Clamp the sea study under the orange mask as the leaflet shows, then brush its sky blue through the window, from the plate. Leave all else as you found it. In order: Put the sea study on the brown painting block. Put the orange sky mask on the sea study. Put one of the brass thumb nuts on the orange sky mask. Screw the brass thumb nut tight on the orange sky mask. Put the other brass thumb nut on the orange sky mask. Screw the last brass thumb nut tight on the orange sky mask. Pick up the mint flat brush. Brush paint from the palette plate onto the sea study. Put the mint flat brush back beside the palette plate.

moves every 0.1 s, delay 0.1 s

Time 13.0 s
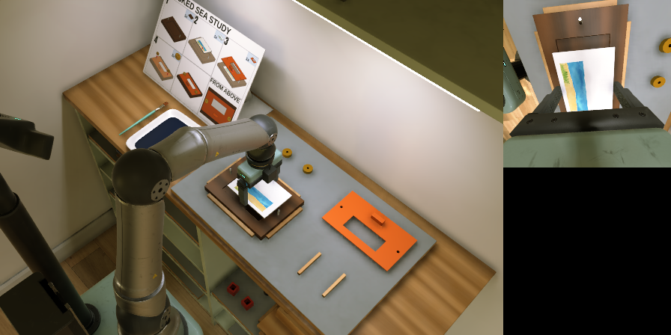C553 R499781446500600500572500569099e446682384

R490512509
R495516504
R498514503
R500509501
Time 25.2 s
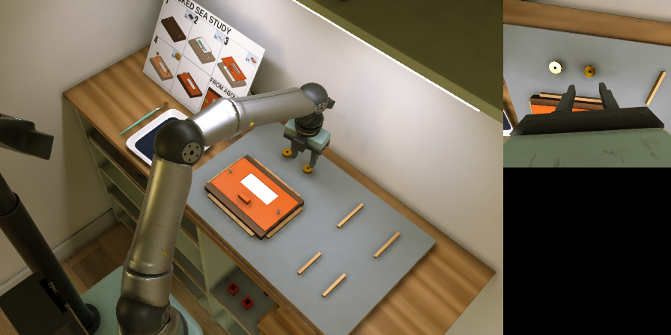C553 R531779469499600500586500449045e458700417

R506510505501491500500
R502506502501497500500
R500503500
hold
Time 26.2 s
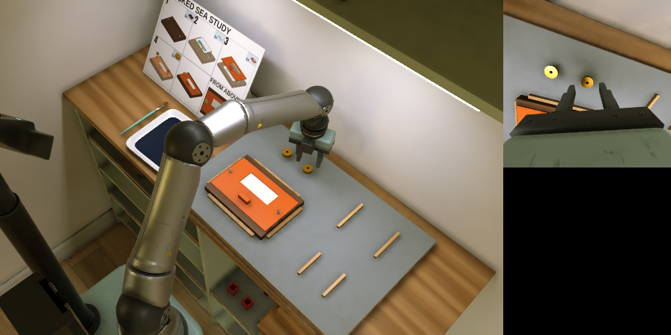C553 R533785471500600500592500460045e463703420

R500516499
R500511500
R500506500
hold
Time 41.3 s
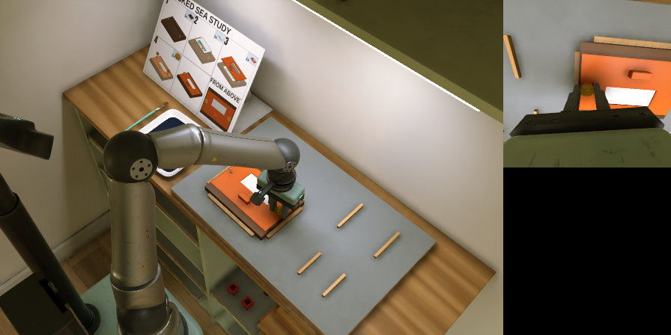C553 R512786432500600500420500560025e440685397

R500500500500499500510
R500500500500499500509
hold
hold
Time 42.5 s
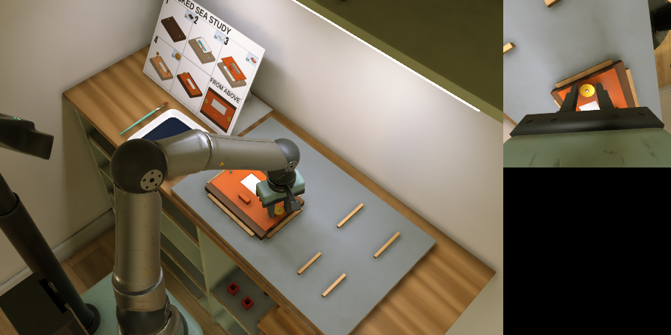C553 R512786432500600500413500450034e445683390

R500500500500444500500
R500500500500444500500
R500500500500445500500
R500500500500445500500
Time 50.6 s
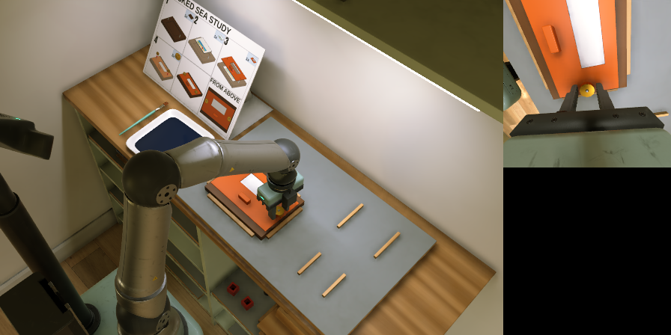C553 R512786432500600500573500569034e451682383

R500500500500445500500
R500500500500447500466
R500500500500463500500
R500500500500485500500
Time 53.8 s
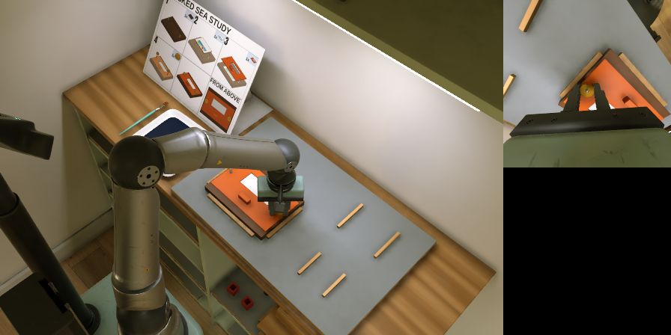C553 R512787432500600500400500509025e443684393

R500500500500536500500
R500500500500514500500
R500500500500503500500
hold
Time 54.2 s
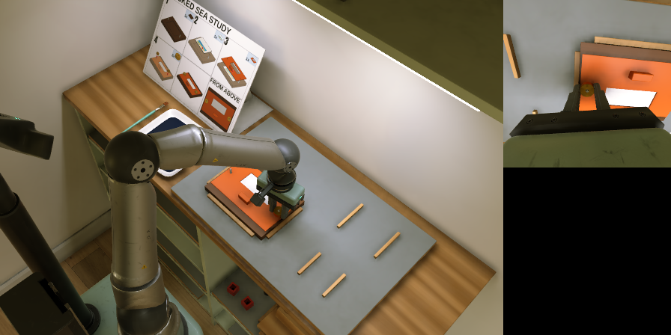C553 R512787432500600500419500559025e440685396

R500500500500500500510
R500500500500500500509
R500500500500498500500
R500500500500481500500
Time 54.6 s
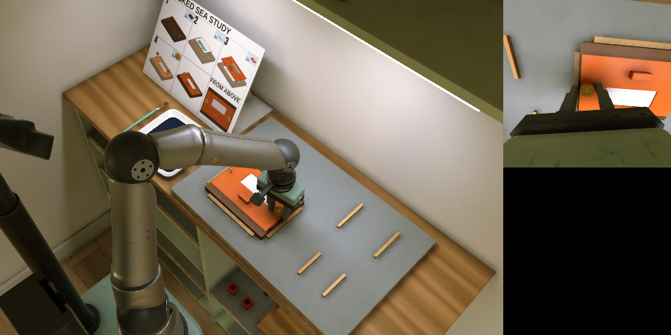C553 R512787432500600500419500559034e440685397

R500500500500459500500
R500500500500447500500
R500500500500445500500
R500499500500445500500
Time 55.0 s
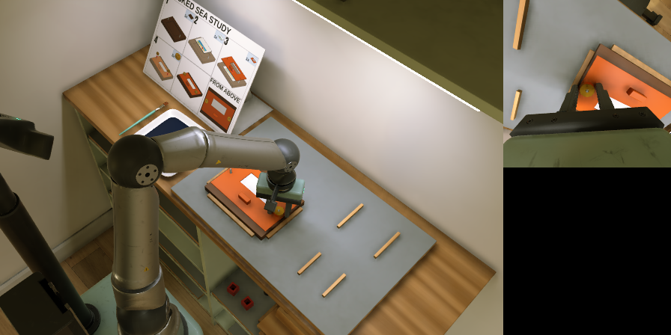C553 R512787432500600500401500512034e443684393

R500500500500445500500
R500500500500444500500
R500500500500444501500
R500500500500444501500
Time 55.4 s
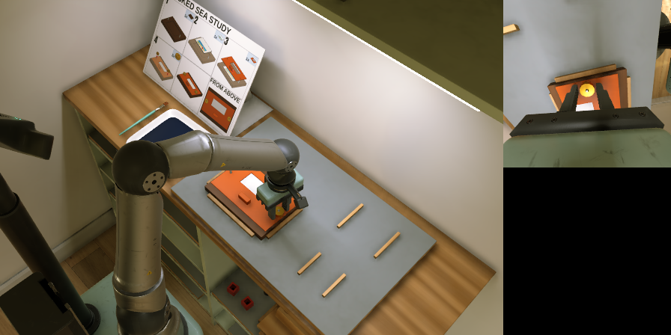C553 R512787432500600500433500426034e447683388

R500500500500445500500
R500500500500445500500
R500500500500444500500e501500498
R500500500500444500500
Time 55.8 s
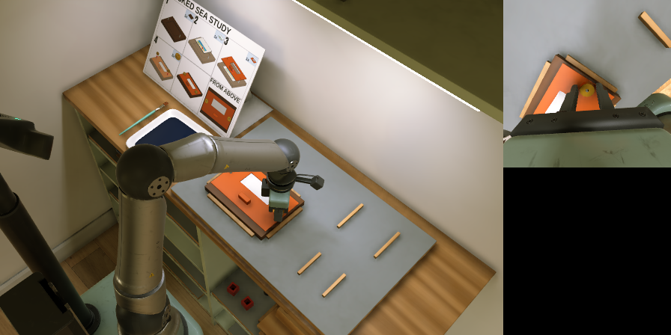C553 R512787432500600500500500400034e448683387

R500500500500445500500
R501500500500445500500
R500500500500444500500
R500500500500444500500
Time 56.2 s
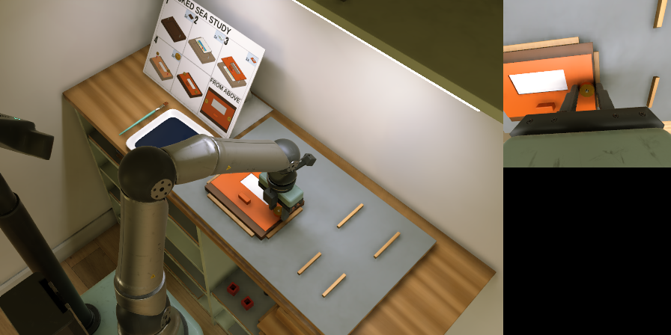C553 R512787432500600500582500442034e449683385

R500500500500445500500
R500500500500445500500
R500500500500444500500
R500500500500444500500
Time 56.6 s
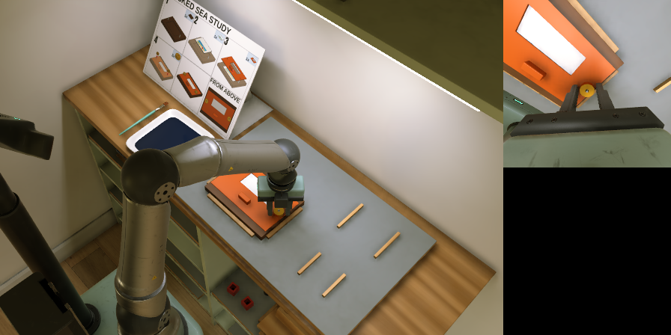C553 R512787432500600500597500523034e451683383

R500499500500445500500
R500500500500445500500
R500500500500444500500
R500500500500444500500
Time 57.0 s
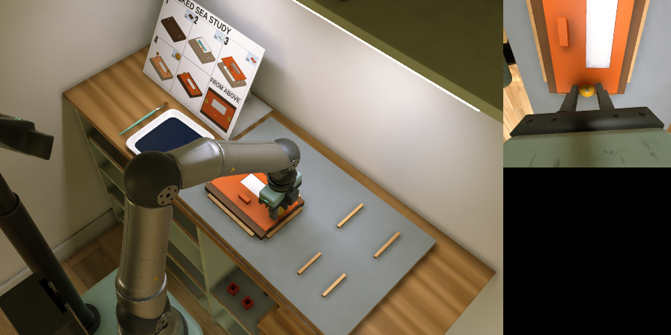C553 R512787433500600500547500588034e452683382

R500500500500446500466
R500500500500464500500
R500500500500486500500
hold
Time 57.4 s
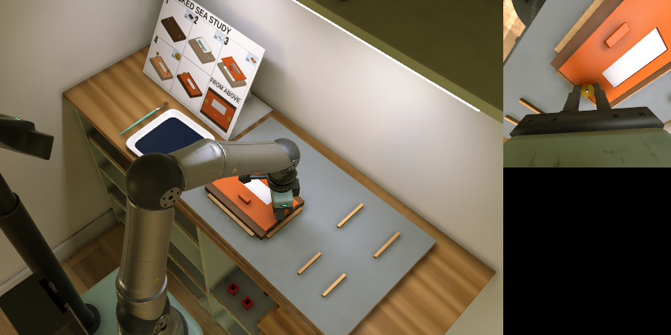C553 R512787432500600500487500599026e453682381

R500500500500502500500
R500500500500519500500
R500500500500540500500e496500504
R500500500500552500500
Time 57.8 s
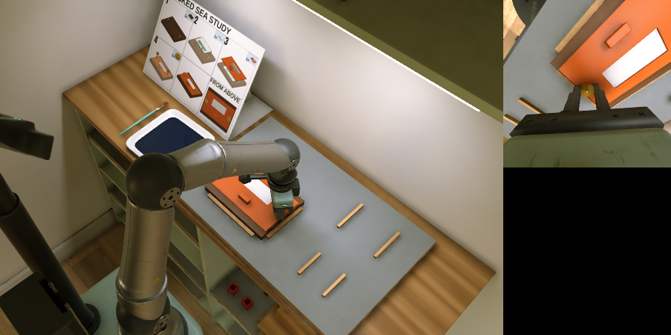C553 R512787432500600500505500600025e452683382

R500500500500554500500
R500500500500555500500
R500500500500555500500
R500500500500554500500
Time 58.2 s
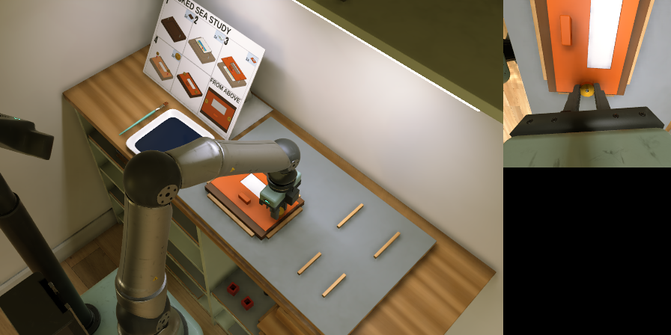C553 R512787432500600500570500572025e451683383

R500500500500554500500
R500500500500555500500
R500500500500555500500
R500500500500555500500
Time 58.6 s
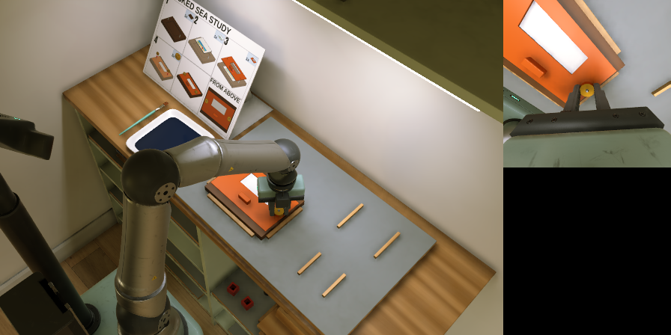C553 R512787432500600500599500487025e450683384

R500500500500554500500e495500506
R500500500500554500500
R500500500500554500500
R500500500500555500500
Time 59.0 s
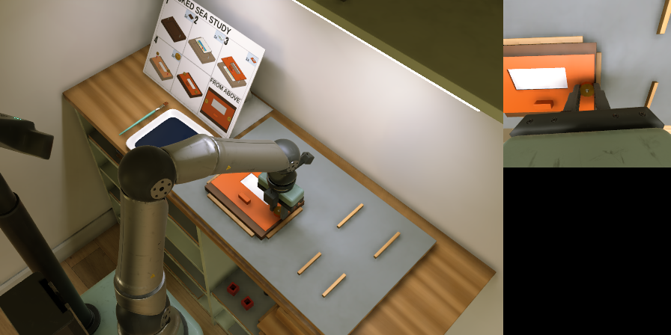C553 R512787432500600500557500418025e448683386

R500500500500555500500
R500500500500554500500
R500500500500554500500
R500500500500555500500
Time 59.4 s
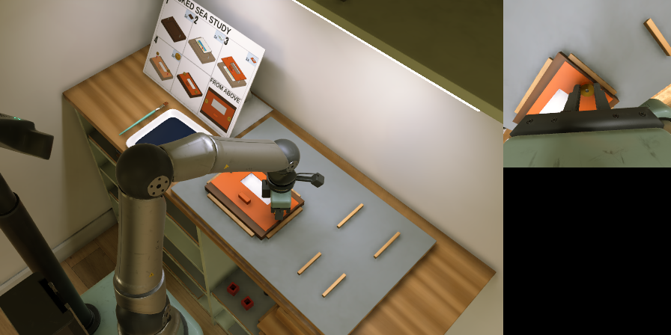C553 R512787432500600500489500401025e447683387

R500500500500554500500
R500500500500554500500e494502509
R500500500500555500500
R500500500500555500500
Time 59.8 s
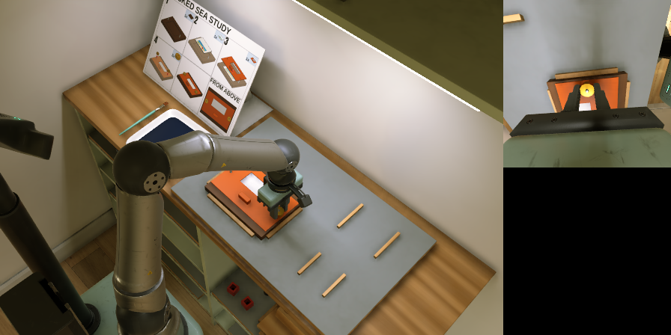C553 R512787432500600500419500441025e445683390

R500500500500553500500
R500500500500536500500
R500500500500514500500
hold
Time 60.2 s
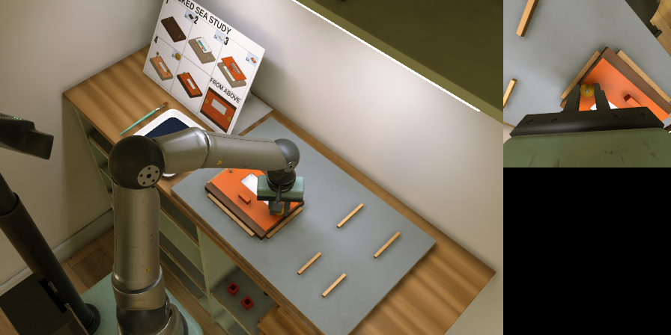C553 R512787432500600500401500510025e443684393

hold
R500500500500524500500
R500500500500545500500
R500500500500533500500
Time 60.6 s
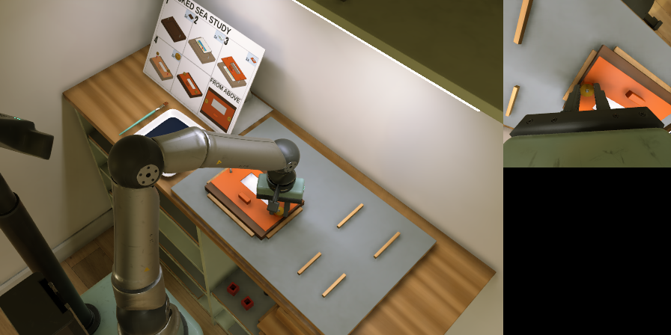C553 R512787432500600500403500525025e442684394

R500500500500512500500
hold
hold
R500500500500501500510
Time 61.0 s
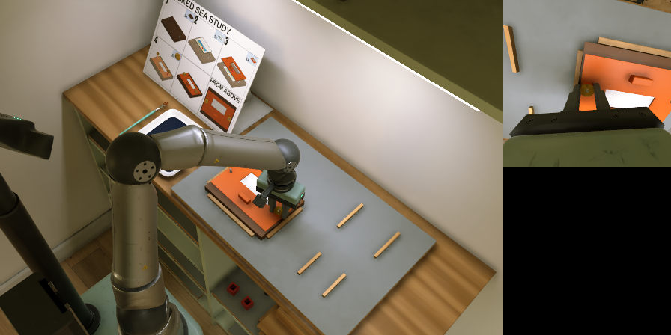C553 R512787432500600500414500551025e441685396

R500500500500500500509
hold
hold
R500500500500497500500
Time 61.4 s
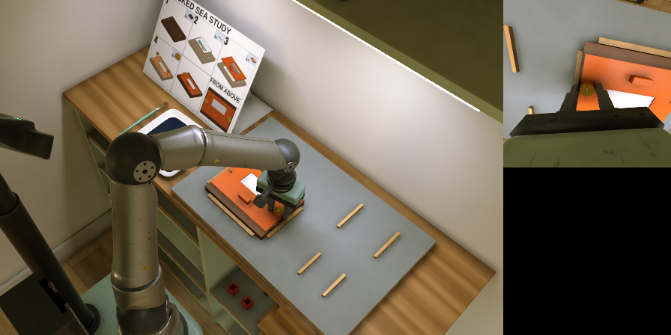C553 R512787432500600500414500551034e441685395

R500500500500479500500
R500500500500459500500
R500500499500450500500
R500500500500448500500
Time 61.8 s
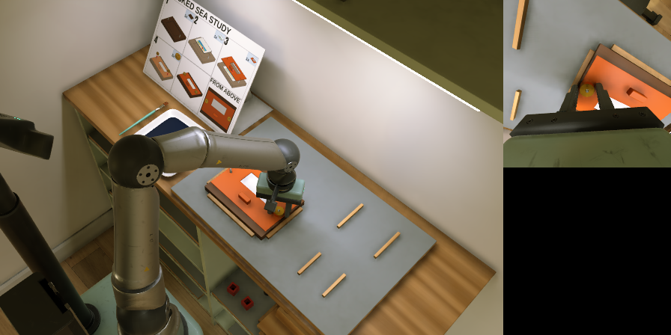C553 R512787432500600500400500503034e444684392

R500500500500449500500
R500500500500449500500
R500500500500448500500
R500500500500448500500
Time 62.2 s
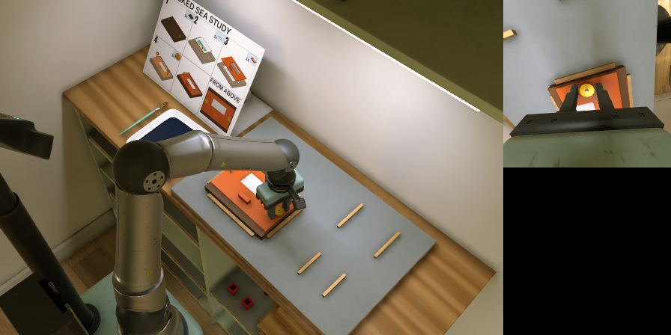C553 R512787432500600500421500439034e446683390

R500500500500449500500
R500500500500449500500e502500498
R500500500500448500500
R500500500500452500466
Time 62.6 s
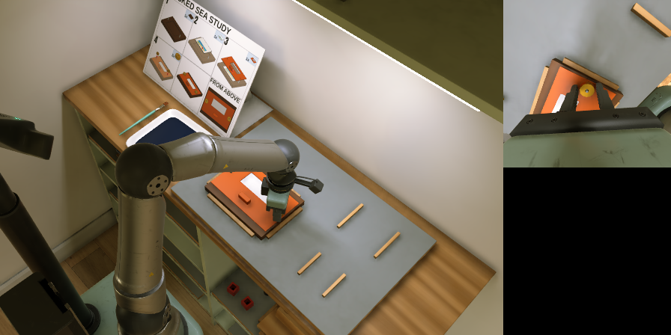C553 R512787432500600500487500401034e447683387

R501499499500470500500
R500500500
hold
R500500500499504500500
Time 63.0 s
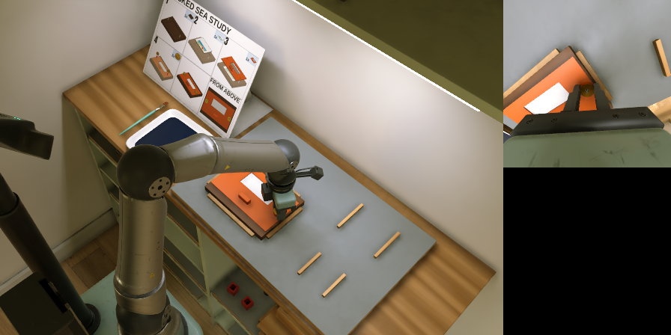C553 R512787432500600500524500403025e448683386

R500500500500524500500
R500500500500542500500
R500500500500533500500
hold
